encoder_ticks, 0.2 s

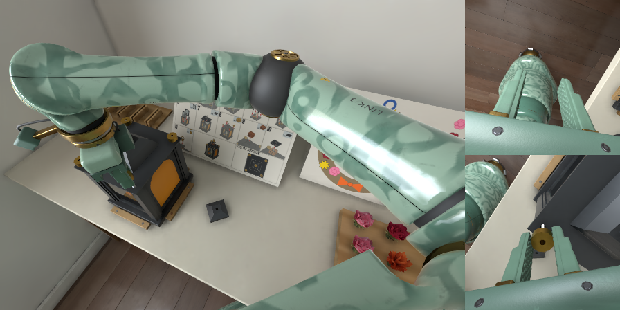R joints 94 -5 -83 80 125 -119 -153, 436 98 233, 0 0 -100, 99 13 0, 25. L joints 74 95 -72 140 118 -102 -52, 299 369 198, 0 -1 -100, 77 -63 0, 40. Torso joints 309. Base. Head -20 51. Camera 149 -27 579, 59 -22 -78, -35 -94 0
3118,1988,1108,2957,3469,692,312,25,2892,3126,1227,3638,3394,892,1453,40,309,0,0,2048,1815,2628

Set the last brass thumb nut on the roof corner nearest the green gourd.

3109,1990,1106,2958,3458,696,309,12,2892,3125,1227,3638,3394,892,1453,40,309,0,0,2048,1816,2628
